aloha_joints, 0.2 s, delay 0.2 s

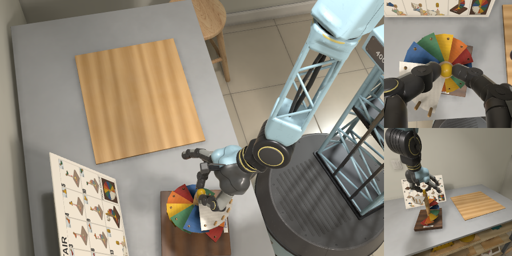R joints 3 41 10 125 55 -22 54, 694 -1 285, 45 -18 -88, -32 -95 3, 13, tips 0 -22 175, 30 95 176, 0 15 177, -30 95 176. Torso joints 776. Camera 987 345 1433, -27 -39 -88, -88 47 6
[0.052, 0.722, 0.168, 2.185, 0.957, -0.383, 0.941, 0.08, 0.000, -0.022, 0.175, 0.030, 0.095, 0.176, 0.000, 0.015, 0.177, -0.030, 0.095, 0.176, 0.776]

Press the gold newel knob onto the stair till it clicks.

[0.051, 0.717, 0.167, 2.187, 0.959, -0.382, 0.939, 0.09, 0.000, -0.022, 0.175, 0.030, 0.095, 0.176, 0.000, 0.015, 0.178, -0.030, 0.095, 0.176, 0.777]
